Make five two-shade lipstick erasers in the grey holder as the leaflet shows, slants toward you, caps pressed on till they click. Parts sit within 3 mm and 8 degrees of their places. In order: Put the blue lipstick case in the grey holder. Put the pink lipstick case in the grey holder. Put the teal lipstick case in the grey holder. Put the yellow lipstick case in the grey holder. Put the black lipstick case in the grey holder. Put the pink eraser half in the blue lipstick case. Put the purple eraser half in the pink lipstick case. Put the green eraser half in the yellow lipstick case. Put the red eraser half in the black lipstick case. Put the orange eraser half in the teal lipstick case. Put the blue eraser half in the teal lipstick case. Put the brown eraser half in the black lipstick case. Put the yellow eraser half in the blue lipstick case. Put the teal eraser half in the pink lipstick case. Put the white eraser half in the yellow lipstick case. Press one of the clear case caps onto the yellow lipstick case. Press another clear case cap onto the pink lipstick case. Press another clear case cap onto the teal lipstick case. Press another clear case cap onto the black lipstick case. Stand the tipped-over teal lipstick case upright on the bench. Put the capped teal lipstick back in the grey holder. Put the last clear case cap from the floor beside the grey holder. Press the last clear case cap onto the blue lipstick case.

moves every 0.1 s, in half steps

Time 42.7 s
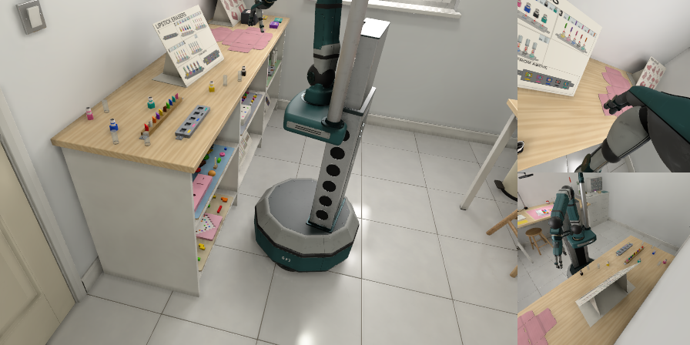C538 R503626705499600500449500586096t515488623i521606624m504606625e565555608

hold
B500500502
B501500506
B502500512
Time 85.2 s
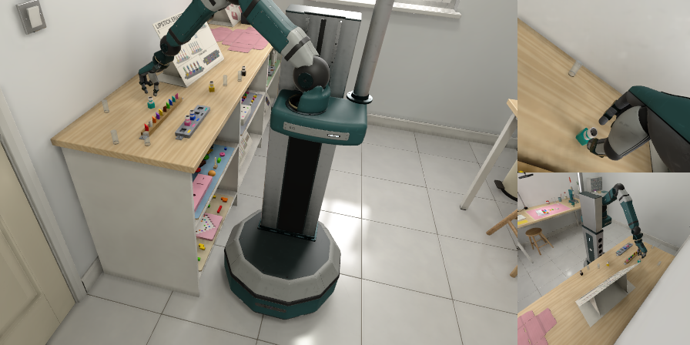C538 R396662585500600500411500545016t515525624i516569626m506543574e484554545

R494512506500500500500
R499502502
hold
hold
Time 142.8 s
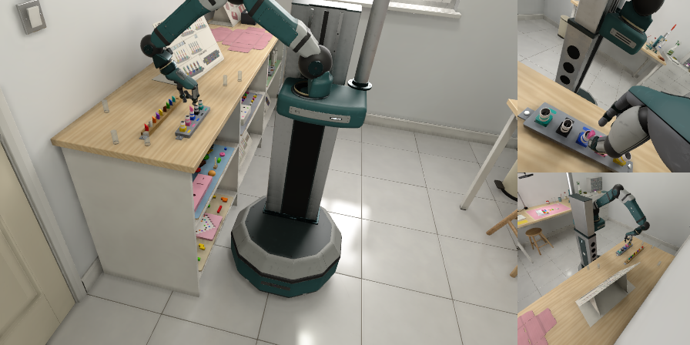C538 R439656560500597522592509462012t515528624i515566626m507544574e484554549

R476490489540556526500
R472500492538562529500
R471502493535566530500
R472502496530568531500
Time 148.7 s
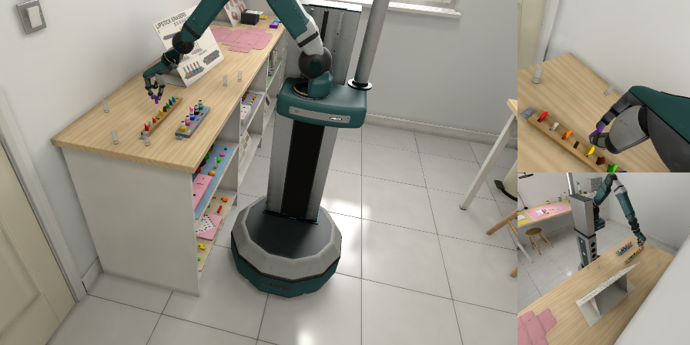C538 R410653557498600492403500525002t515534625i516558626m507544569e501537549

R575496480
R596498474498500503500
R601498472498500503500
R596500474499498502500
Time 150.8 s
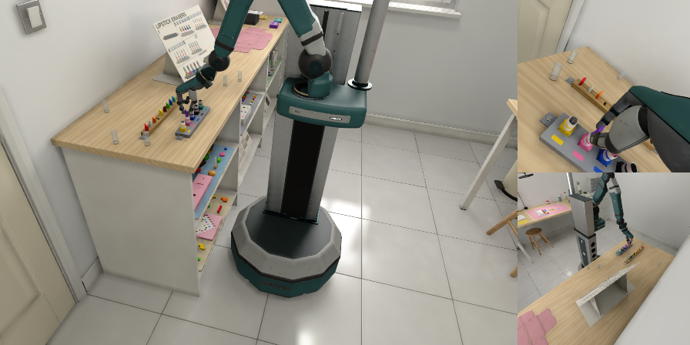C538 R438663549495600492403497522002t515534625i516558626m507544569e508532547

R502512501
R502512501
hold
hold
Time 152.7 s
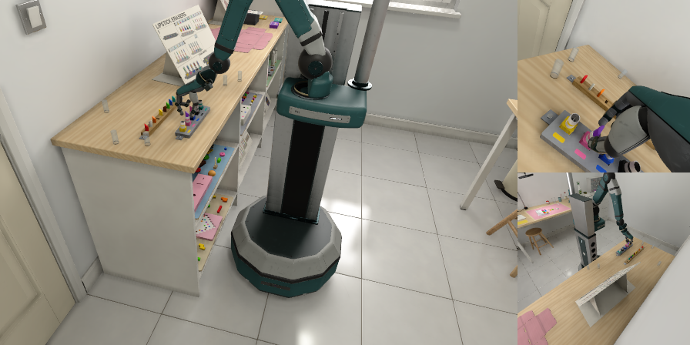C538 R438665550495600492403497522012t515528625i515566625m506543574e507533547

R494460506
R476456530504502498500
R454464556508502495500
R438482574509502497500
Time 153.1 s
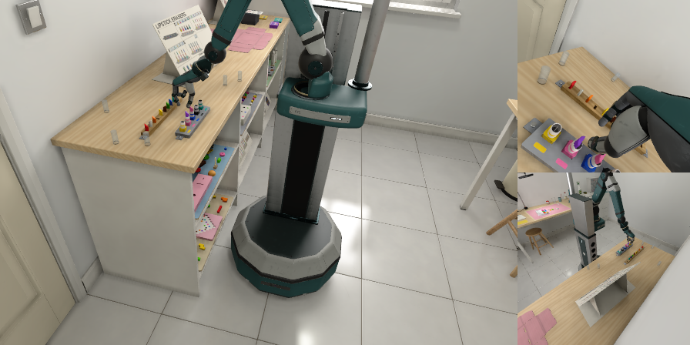C538 R433656555496600494403497523012t515528625i515566625m506543574e511531548

R432494583510502495500
R432500587510500495500
R434502584510500495500
R447516571509500497500
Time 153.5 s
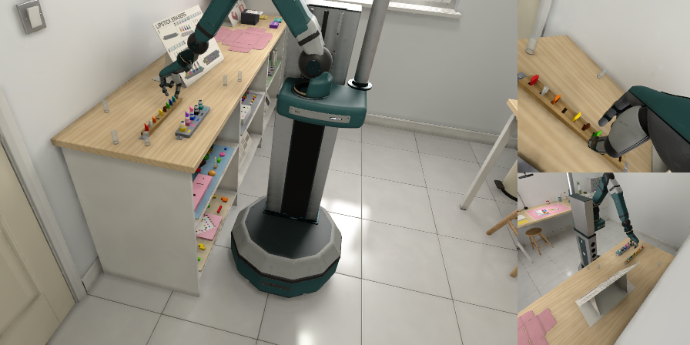C538 R419656573500600501403500523012t515528625i515566625m506543574e503536555

R461532553
R479542529504500500500
R493544510
R501528503
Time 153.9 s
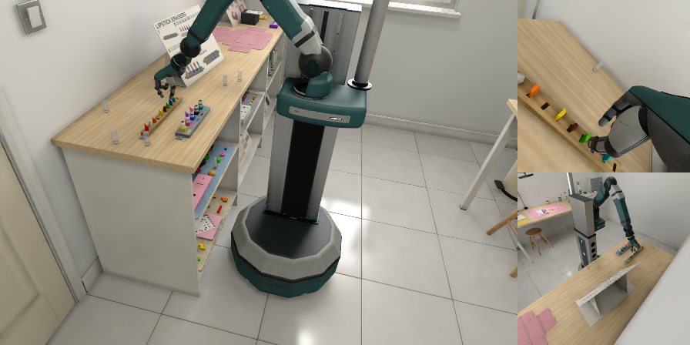C538 R414663580501600504403500523012t515528625i515566625m506543574e496543559

hold
R502500501500500500500
hold
R500502500
R500514500
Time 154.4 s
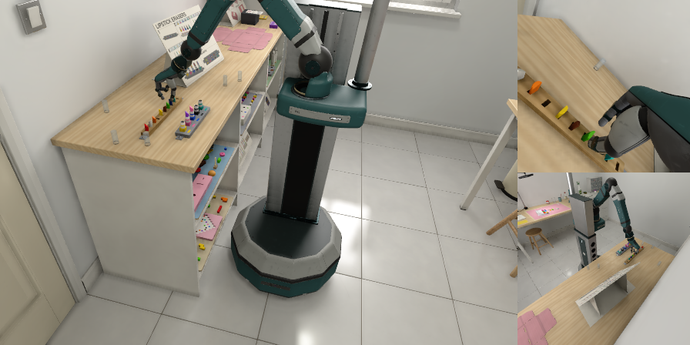C538 R414665580501600504403500523012t515528625i515566625m506543574e495544559

R502528501500502500500
R502532501
R500530500
R500518500500500500500
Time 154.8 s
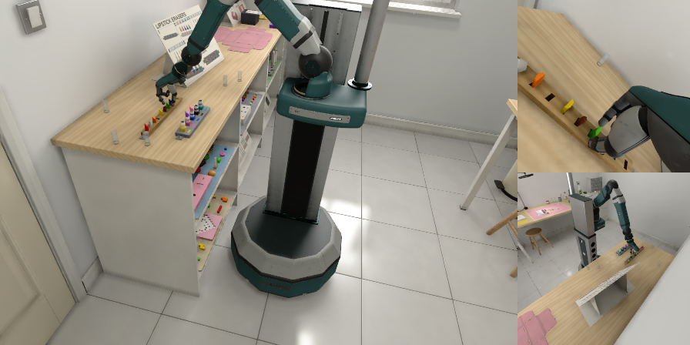C538 R414671580501600504403500524012t515528625i515566625m506543574e492547560

hold
hold
Rt500506500i500495500
hold
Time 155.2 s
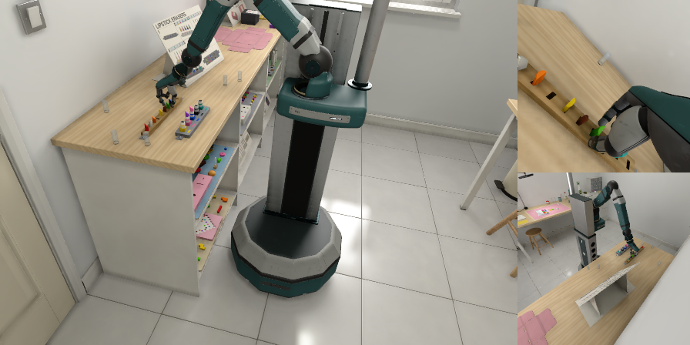C538 R414672580501600504403500524008t515530625i515564626m506543574e491548560

Rt500506500i500495500
Rt500506500i501494500
Rt500506500i501495500
Rt500502499i500498499
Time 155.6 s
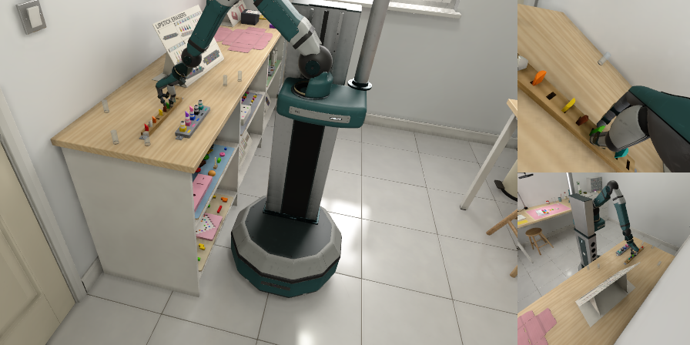C538 R414672580501600504403500524002t515534625i516560626m506543574e491548560

Rt500505498i500496498m500500498
Rm500500497
R500494500t501507498i501494499
R501484498m500500497
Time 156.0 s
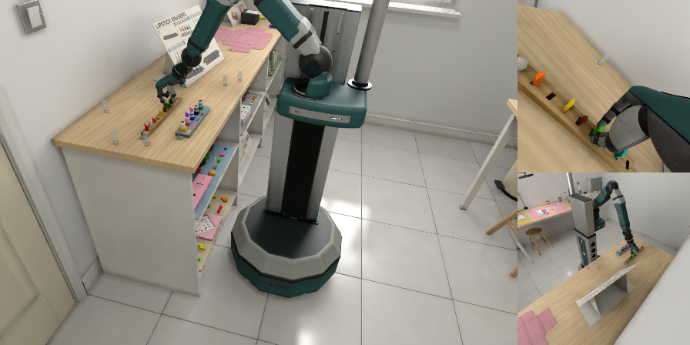C538 R414672580501600504403500524001t515535625i516560625m506544572e492547560

R501472498
R500464500m500500497
R500450500
R500436500
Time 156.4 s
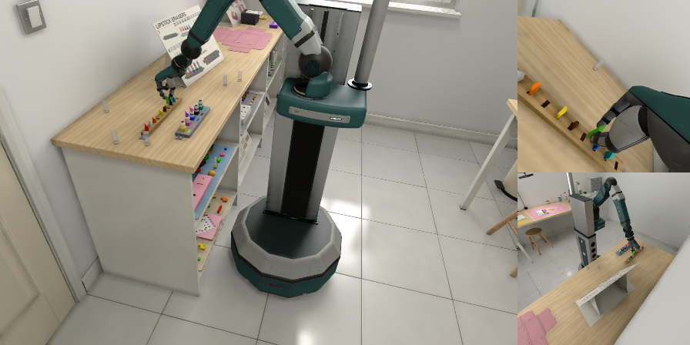C538 R414662580501600504403500524001t515535625i516559626m506544569e496543559

R500434500
R500448500
R499470502
R497488501
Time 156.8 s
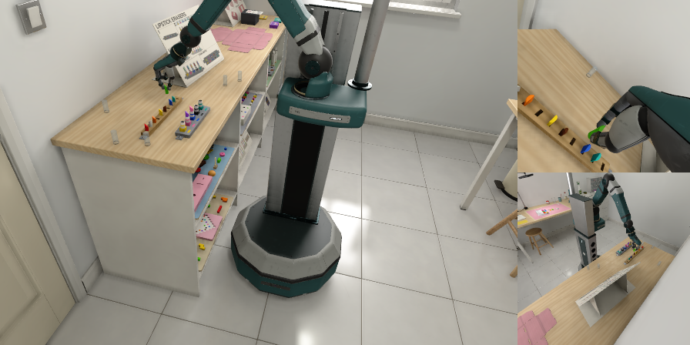C538 R414653580501600504403500524001t515535625i516559626m506544569e502538557

hold
hold
hold
B504500500
B516500500
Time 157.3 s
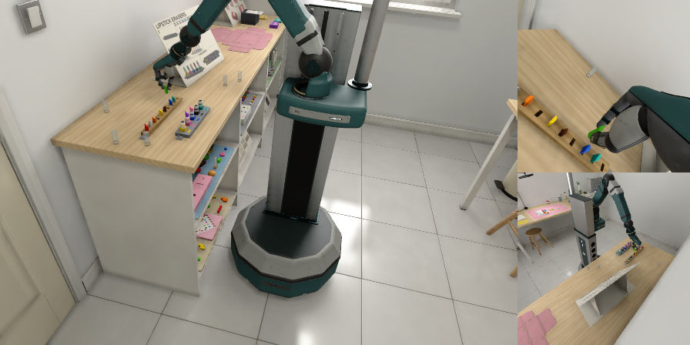C538 R414653580501600504403500524001t515535625i516559626m506544569e502538557

R501500498 B531500500
B544500501
B552500501
B554500501
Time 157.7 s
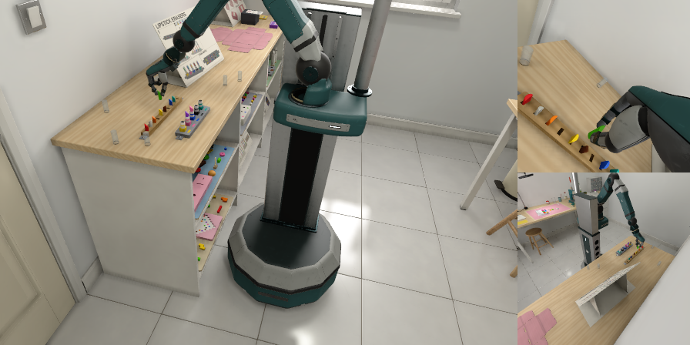C538 R410653566501600504403500523001t515535625i516559626m506544569e498538540

B550500501
B539500501
B525500500
hold
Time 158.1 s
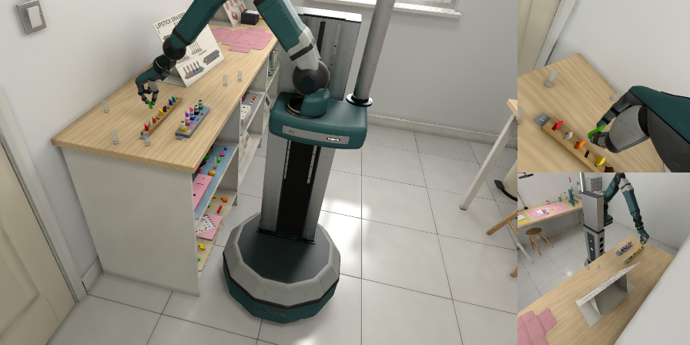C538 R406653546501600504403500523001t515535625i516559626m506544569e494538524

hold
hold
hold
hold
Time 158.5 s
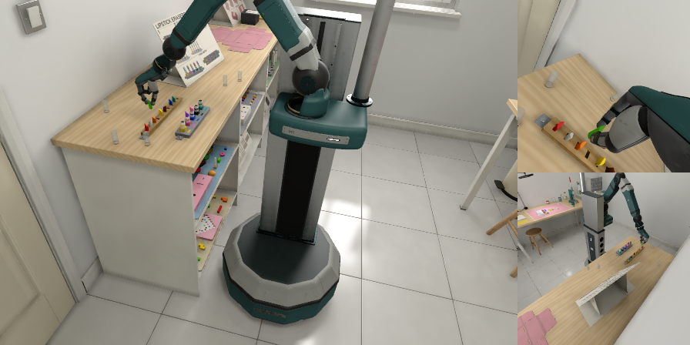C538 R406653546501600504403500523001t515535625i516559626m506544569e494538524

hold
R522498495
R546498487501500503500
R578496479501502506500
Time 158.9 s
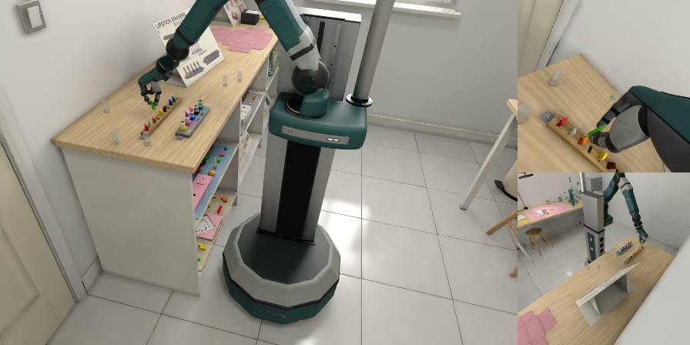C538 R410653545500600504403499523001t515535625i516559626m506544569e497536523

R597498475501502506500
R603498474501502506500
R596502474501502506500
R570514481
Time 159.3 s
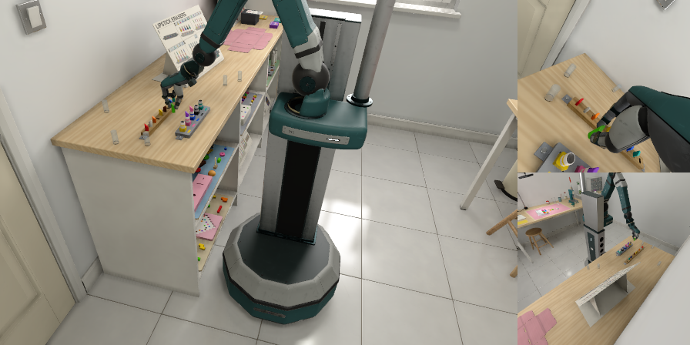C538 R431652540495600505403494525001t515535625i516559626m506544569e509528519

R540528490500500500500
R517536496
R506534499
R503522499
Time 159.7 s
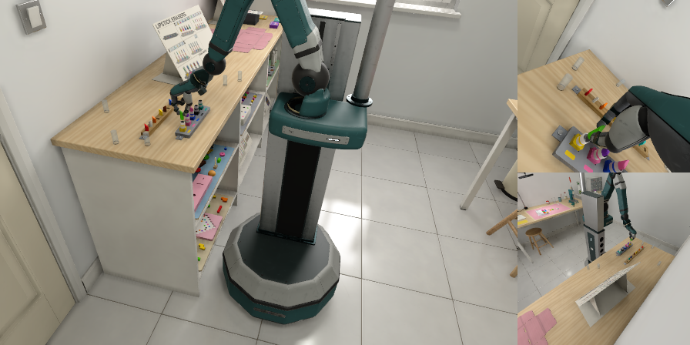C538 R436659538495600505403494525001t515535625i516559626m506544569e506530520

hold
hold
hold
R498500499502498501500
R498502499504496500500
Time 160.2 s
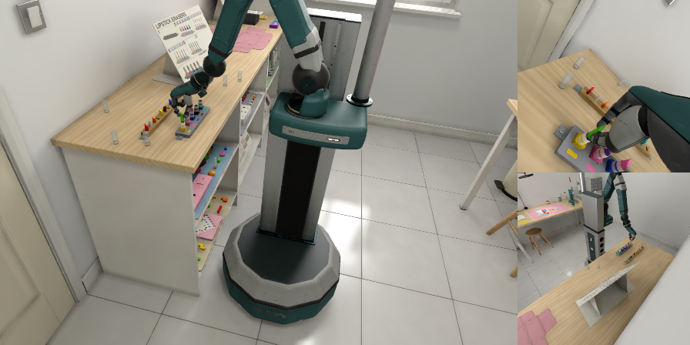C538 R436660538495600506403493524001t515535625i516559626m506544569e505530520

R501506498504494500500
R501508498
R500510500
R498512499
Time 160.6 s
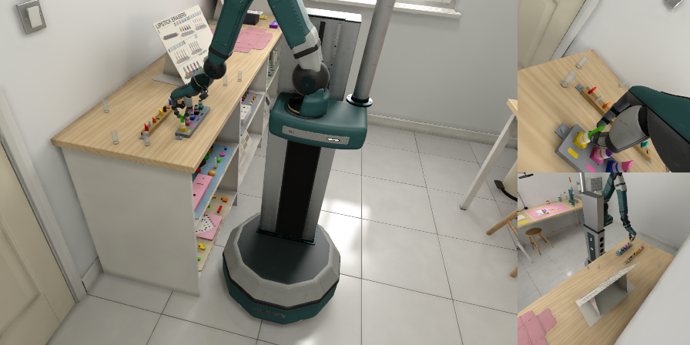C538 R436661538494600508403493522001t515535625i516559626m506544569e504531521

R498512499
R500510500
R500510500
R500512500
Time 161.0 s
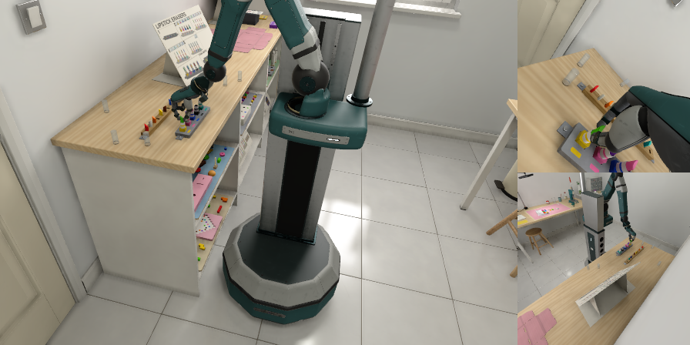C538 R436663538494600508403493522001t515535625i516559626m506544569e502532521

R500510500
hold
Rt501505499i501494498
hold
hold
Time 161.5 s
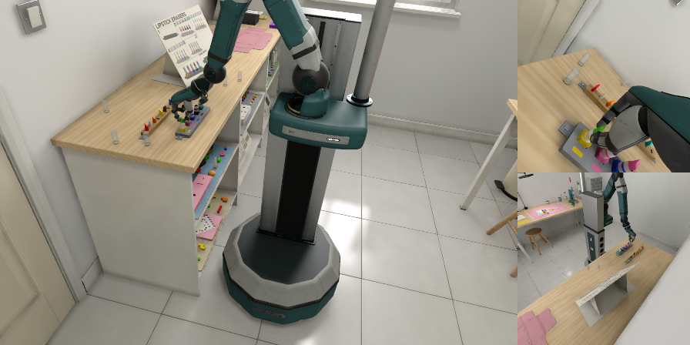C538 R436665538494600508403493522001t515535625i516559626m506544569e501533522

Rt500504499i500496499
Rt500501500i500499500
Rt500499500i500501500
R500500500t500496500i500503500
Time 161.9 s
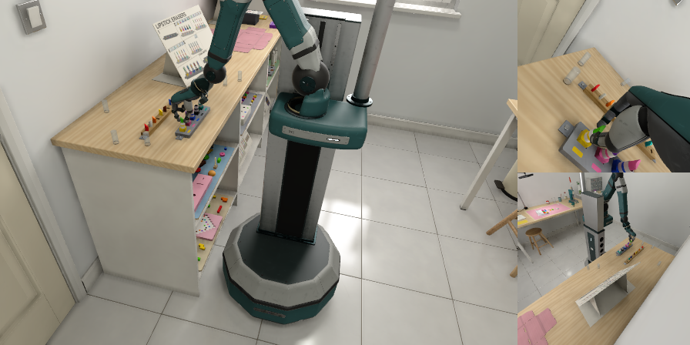C538 R436665538494600507403493522003t515534625i516560626m506544569e501533522

Rt500494500i499505500
Rt500493499i499507499m500500502
Rt500496500i499505500m500499503
Ri500502500m500499504
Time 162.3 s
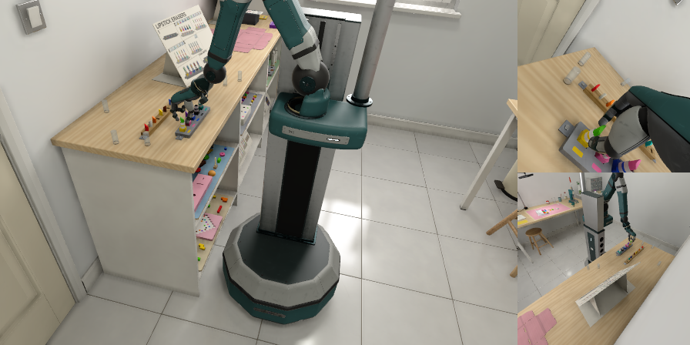C538 R436665538494600507403493522012t515528624i515566626m506543571e501533522

Rm500500502
Rm500500502
R500496500m500501502
R500480500
R494464498
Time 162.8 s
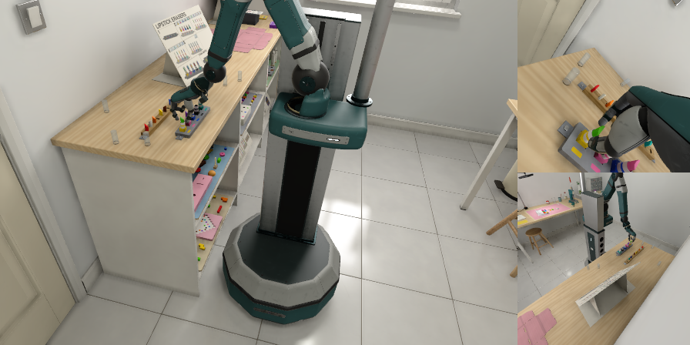C538 R436663538494600508403493522012t515528625i515566626m506543574e502532521

R469458497497500498500
R438462496495500497500
R413476494493500496500
R403492492493500496500
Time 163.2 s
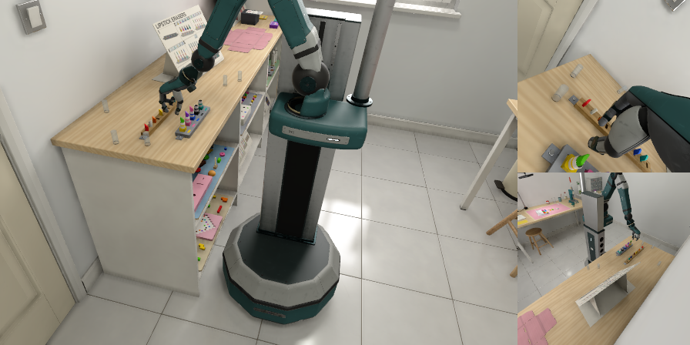C538 R425656537496600504403495522012t515528625i515566626m506544574e503531520

R398500491493500496500
R404506490493502496500
R427520491494502498500
R453536496
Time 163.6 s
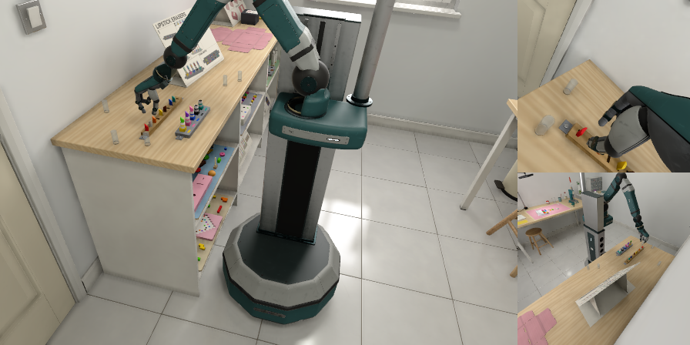C538 R406658535500600499403500523012t515528625i515566626m506544574e492539520

R478544498
R494540498500500500500
R501524498
hold
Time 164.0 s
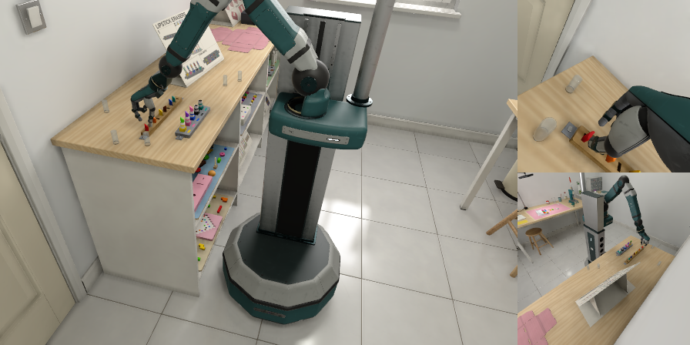C538 R403665535500600499403500523012t515528625i515566626m506544574e486544521

hold
hold
R500514500
R500528500
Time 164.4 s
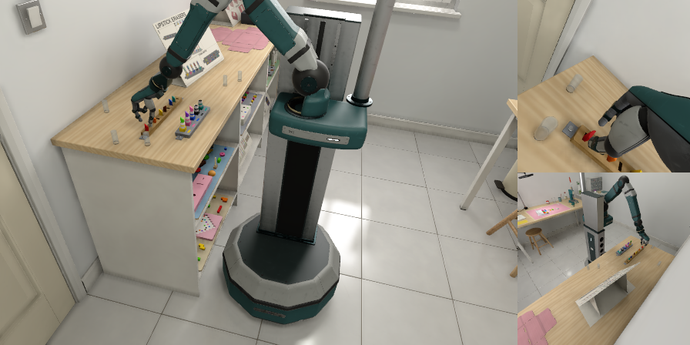C538 R403666535500600499403500523012t515528625i515566626m506544574e485544521

R498532499
R501528498
R501516498
hold
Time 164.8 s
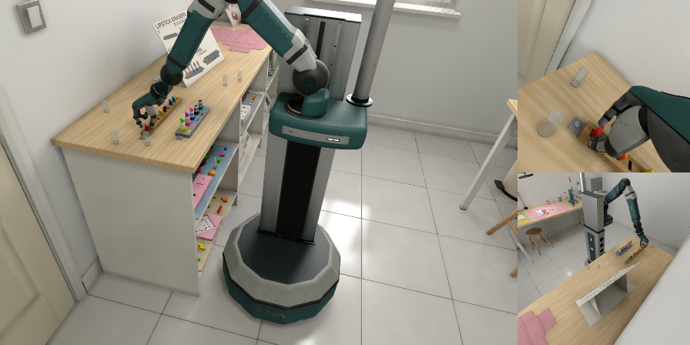C538 R403672535500600499403500523012t515528625i515566626m506544574e482548522

hold
Rt500506500i500494500
hold
Rt500506500i500493500
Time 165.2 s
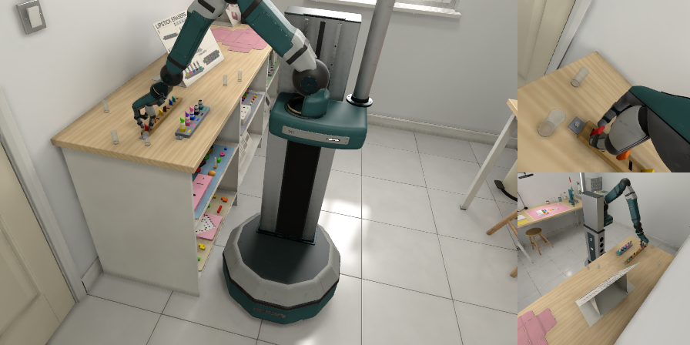C538 R403672535500600499403500523005t515532625i515561626m506544574e482548522

Rt500506500i501493500
Rt500506500i501493500
Rt500503499i501496499
R500498500t501505498i501495498m500500498
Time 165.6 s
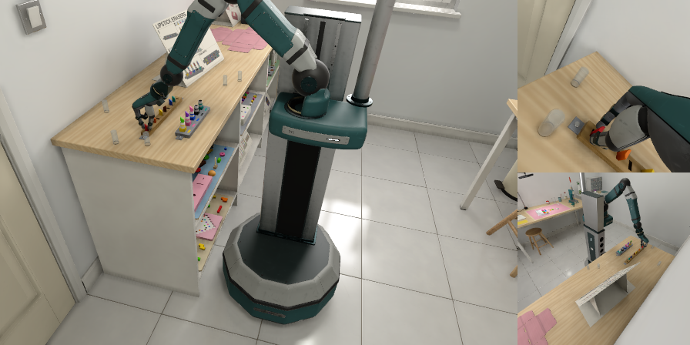C538 R403672535500600499403500523002t515534625i516558627m506544574e482548522

R500490500m500500497
R500480500
R500468500m500500497
R500456500
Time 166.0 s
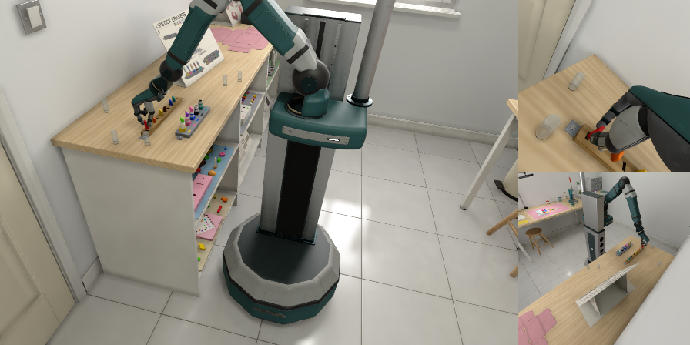C538 R403667535500600499403500523001t515534625i516558626m506544570e484545521

R500442500
R500432500
R500442500
R500458500
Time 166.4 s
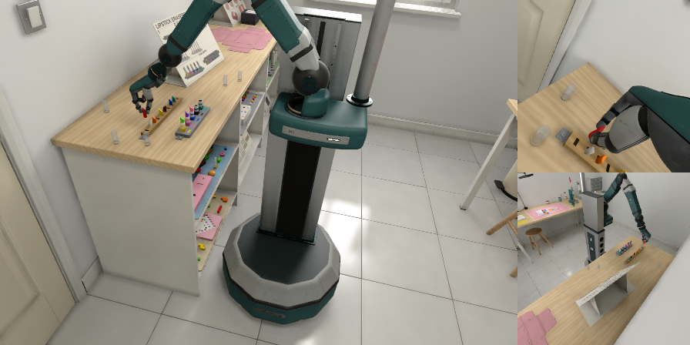C538 R403655535500600499403500523001t515534625i516558626m506544570e491539520

R498478499m500500498
hold
R500500500
hold
B499500500
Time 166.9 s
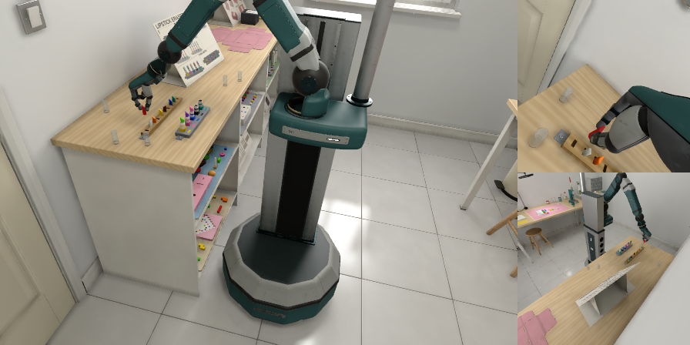C538 R403653535500600499403500523001t515534625i516558626m507544568e493538520

B492500500
B478500500
B463500500
B451500499
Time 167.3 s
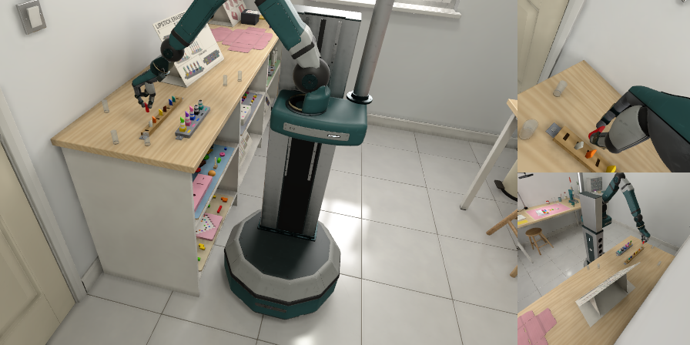C538 R404653540500600499403500523001t515534625i516558626m507544568e495538528

B445500499
B443500499
B445500500
B453500500
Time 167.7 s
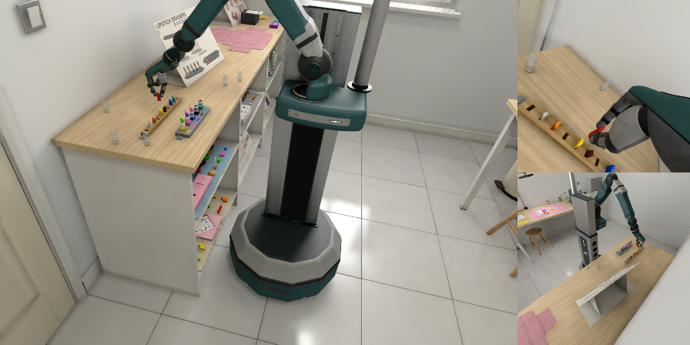C538 R411653566500600499403500523001t515534625i516558626m507544568e500538551

B465500500
B480500499
hold
hold
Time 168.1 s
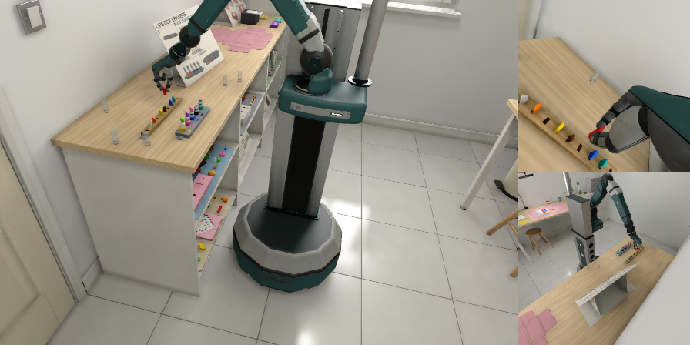C538 R413653576500600499403500523001t515534625i516558626m507544568e503538561

hold
hold
hold
hold
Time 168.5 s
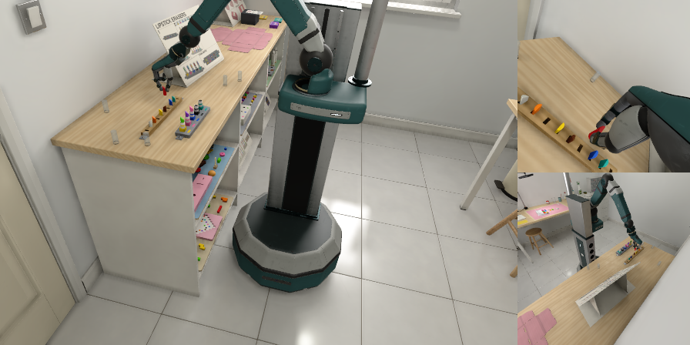C538 R413653576500600499403500523001t515534625i516558626m507544568e503538560

R522500495
R549498494
R579496489501500503500
R597496486502500504500
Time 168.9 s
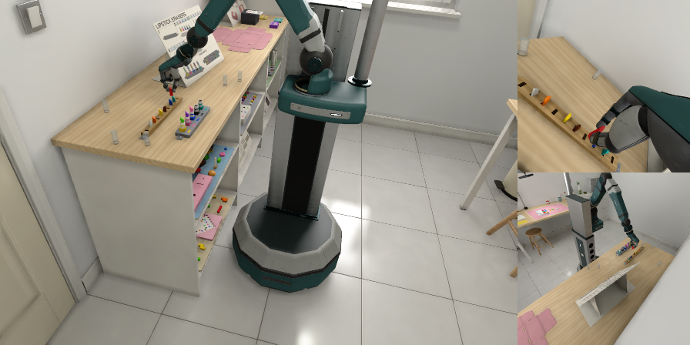C538 R422653574499600499403499523001t515534625i516558626m507544568e508534559

R605498485
R599502487502502501500
R572514492
R541528496
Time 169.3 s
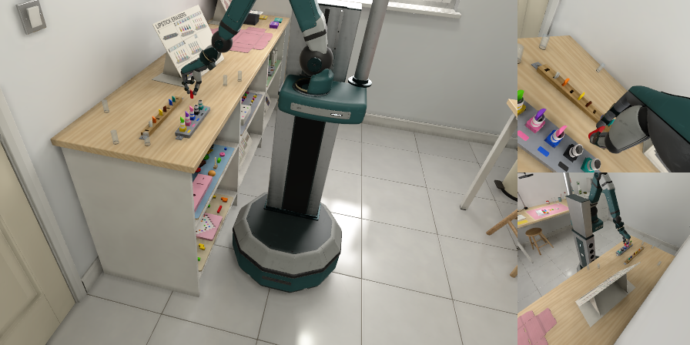C538 R442653572496600500403496524001t515534625i516558626m507544568e519528557

R518536498
R506534499
R503522499
hold
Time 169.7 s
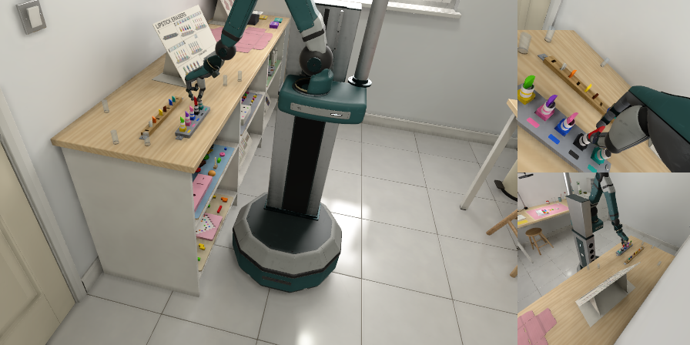C538 R444660572497600500403497524001t515534625i516558626m507544568e515530559

hold
hold
hold
R498502499503496499500
R498506499
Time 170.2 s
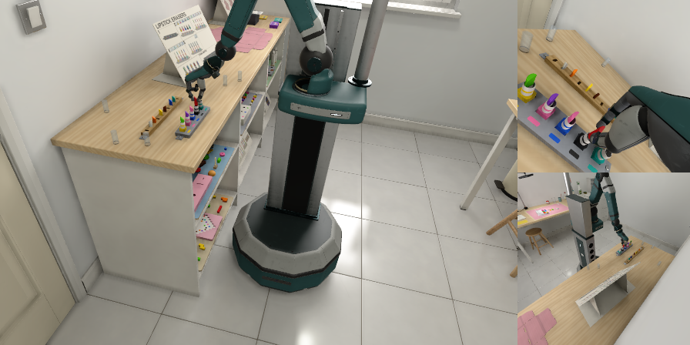C538 R444660571497600501402497522001t515534625i516558626m507544568e515530559

R500508500
R500510500
R500512500
R498512499
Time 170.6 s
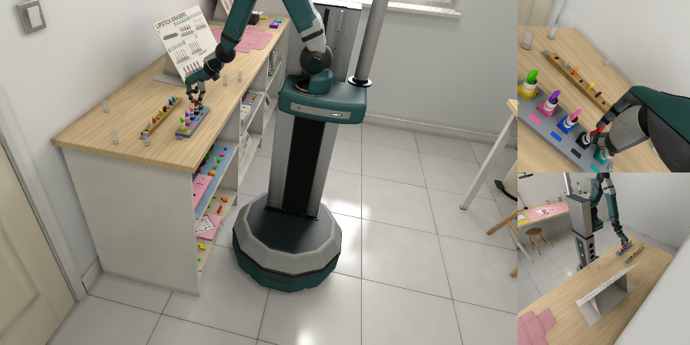C538 R444662571497600502402497522001t515534625i516558626m507544568e512531559

R498510499
R500510500
R502510501
R500510500
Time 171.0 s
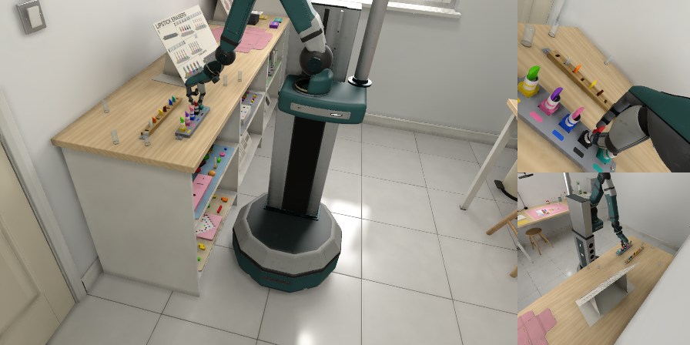C538 R444665572497600501402497522001t515534625i516558626m507544568e510533559

hold
hold
hold
Rt501503499i500497499
Rt500501500i500499500
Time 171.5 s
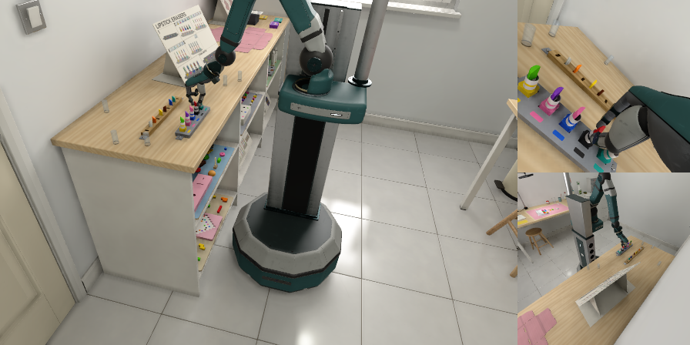C538 R444665571497600501402497522002t515534625i516558626m507544568e510533560

Rt500499500i500501500
Rt500497500i500503500
Rt500495500i500505500
R500500500t500492499i499508499m500500502
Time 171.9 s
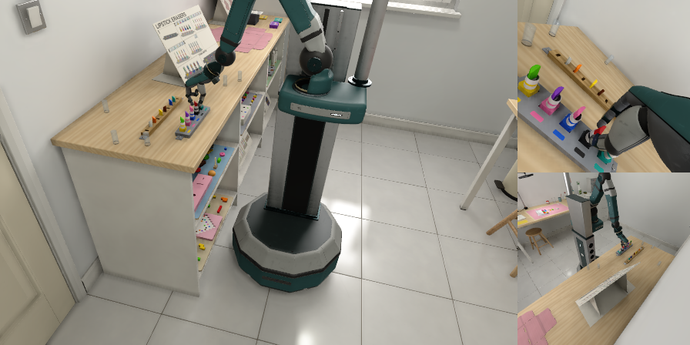C538 R444665571497600501402497522007t515531625i516562626m507544568e510533560

Rt500496500i499506500
Ri499503500m500501503
Rm500500502
R500498500m500500502
R500496500m500500502
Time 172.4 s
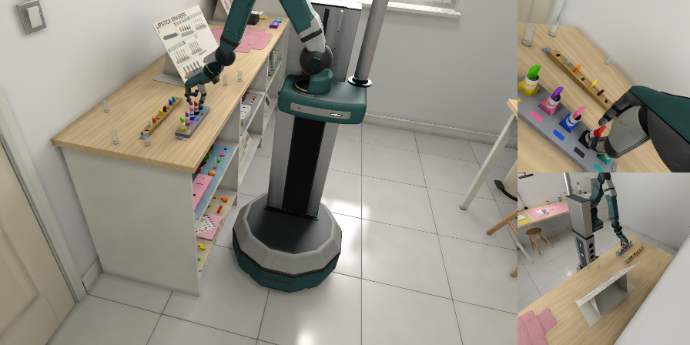C538 R444665571497600501402497522013t515527625i515567626m507544571e510533560

R501482498m500500502
R497466498
R475458486497498501500m500500502
R449460472494498501500
